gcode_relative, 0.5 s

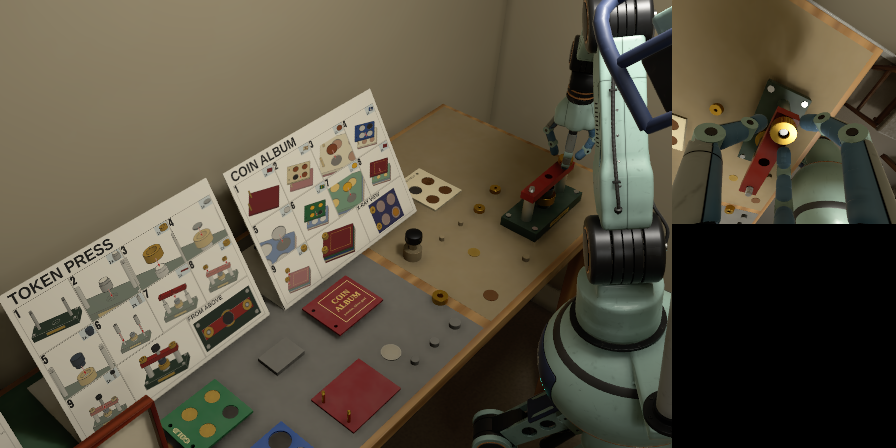R -22 -455 121, 0 0 -100, -75 67 0, 43, tips 0 -30 146, 25 14 146, -26 15 146. Base. Camera 343 1015 1132, 8 -76 -65, -99 -10 0

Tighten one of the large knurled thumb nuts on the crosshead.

G91 G1 X0.3 Y-0.3 Z0.0 A-0.3 B0.2 C59.6 S43.9
M100 (thumb) 0.0 0.3 1.0
M100 (index) 1.4 1.2 0.8
